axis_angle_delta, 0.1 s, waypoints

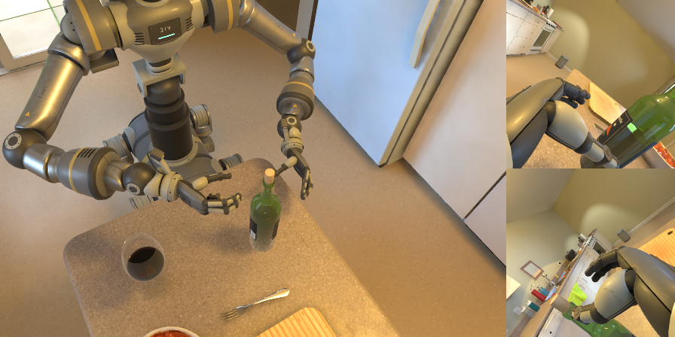R 665 -63 320, 14 99 -1, 99 -14 0, 45, tips 13 10 105, 20 68 105, 5 68 105, -8 34 56, -17 33 50. L 618 131 131, 46 -88 -11, -89 -46 -3, 81, tips 13 10 103, 18 -89 104, 3 -90 105, -11 -90 102, -24 -88 86. Camera 1110 -290 1080, -50 31 -81, 49 87 3

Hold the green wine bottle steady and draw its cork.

right position: 0.0 0.4 -0.3; rotation: -0.83 -0.56 0.00 0.3; gripper: 4.6; thumb: 0.0 -0.1 0.0; index: 0.0 0.0 0.0; middle: 0.0 0.0 0.0; ring: 0.0 0.0 0.0; little: -0.1 0.0 0.0
left position: 0.9 -1.2 -1.3; rotation: -0.93 -0.22 0.31 5.6
